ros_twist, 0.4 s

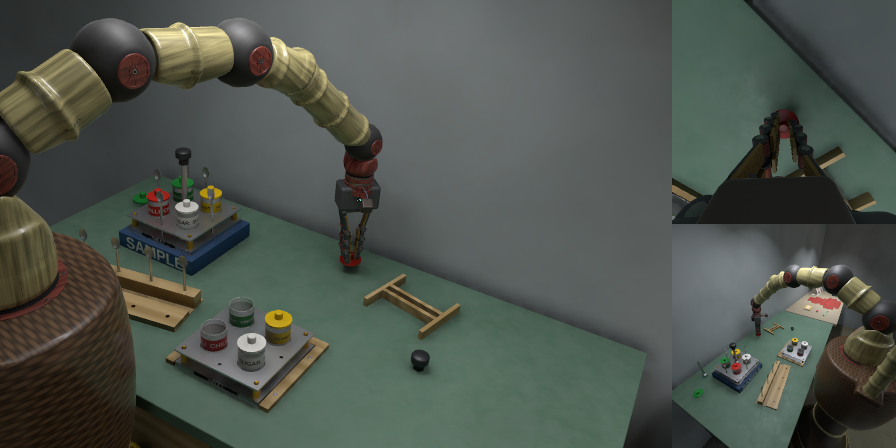R 806 -53 50, 0 0 -100, 81 -59 0, 13. Base. Camera -297 -838 896, 69 52 -50, 64 -77 8

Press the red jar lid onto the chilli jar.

twist: {linear: {x: -0.156, y: -0.006, z: 0.088}, angular: {x: 0.00, y: -0.01, z: 0.00}}
gripper: {position: 0.001}
cmd_vel: {linear: {x: 0.000, y: 0.000}, angular: {z: 0.000}}
